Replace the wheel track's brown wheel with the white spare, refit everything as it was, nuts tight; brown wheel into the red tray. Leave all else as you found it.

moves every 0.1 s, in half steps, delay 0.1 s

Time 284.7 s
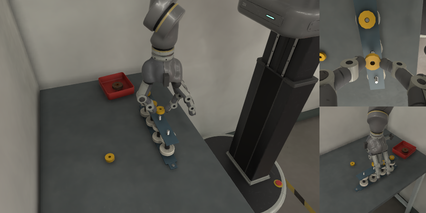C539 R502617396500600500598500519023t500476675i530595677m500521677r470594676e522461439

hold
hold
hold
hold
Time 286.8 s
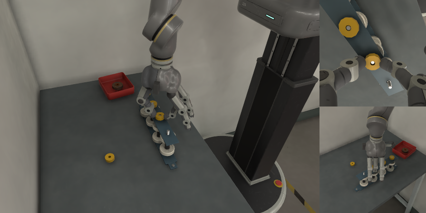C539 R502622396500600500591500459022t500476675i530595677m500521677r470594676e523463431

R500500500500602500500
R499500502500604500500
R502500501500604500500
R500502500500604500500
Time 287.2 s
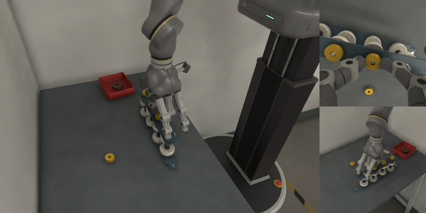C539 R502622396500600500533500406022t500476675i530595677m500521677r470594676e527462424

R500502500500602500500
R502500501500602500500
R502500501500604500500
R500502500500602500500
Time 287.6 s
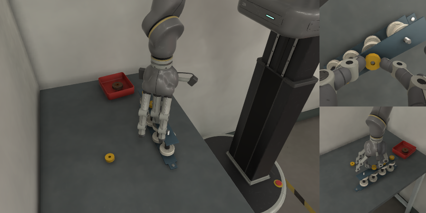C539 R502622396500600500455500411023t500476675i530595677m500521677r470594676e531461418

R500502500500602500500
R502500501500602500500
R502502501500602500500
R500502500500604500500
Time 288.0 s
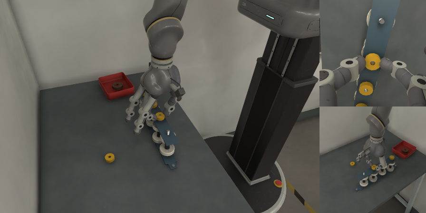C539 R502622396500600500405500470022t500476675i530595677m500521677r470594676e535461411

R500500500500604500500
R500502500500602500500
R500502500500602500500
R500500500500602500500e531510458
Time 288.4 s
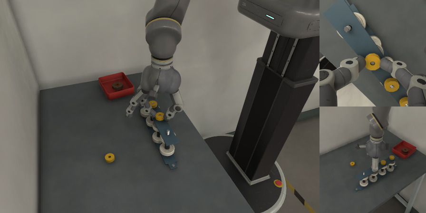C539 R502622396500600500408500539022t500476675i530595677m500521677r470594676e539462406

R500502500500602500500
R500502500500602500500
R500500500500602500500
R500502500500602500500
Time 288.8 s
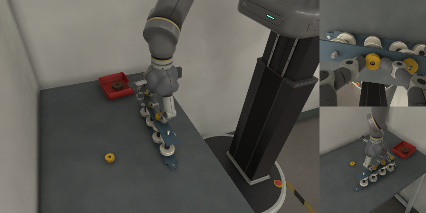C539 R502622396500600500473500596023t500476675i530595677m500521677r470594676e548465395

R500502500500602500500
R500500500500602500500
R500502500500604500500
R500502500502604501500
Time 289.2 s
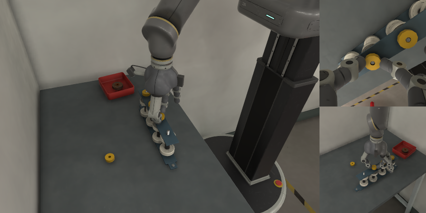C539 R502622396500600500551500586023t500476675i530595677m500521677r470594676e555470386

R500502500502602501500
R500502500500598500500
R500500500500580500500
R500502500500558500500
